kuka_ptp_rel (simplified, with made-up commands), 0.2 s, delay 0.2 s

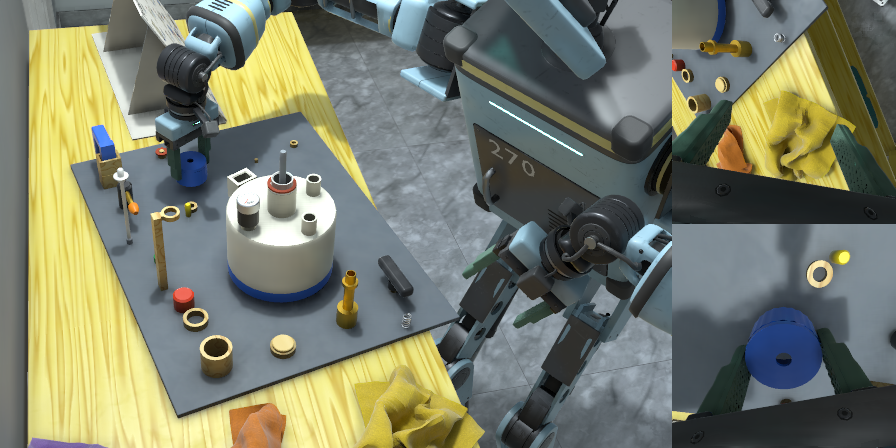R joints 128 88 -118 101 -92 76 -83, 393 -548 883, 0 0 -100, 99 11 0, 58. L joints 111 58 -78 143 89 -66 106, 343 112 1031, 16 -50 -85, -27 81 -53, 90. Torso joints 434. Base. Camera 1127 541 1911, -54 -52 -67, -73 68 6

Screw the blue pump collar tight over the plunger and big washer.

R: PTP_REL {A1 1.96, A2 -1.23, A3 3.94, A4 4.20, A5 1.90, A6 5.57, A7 -8.63}
R: GRIP(48.5)
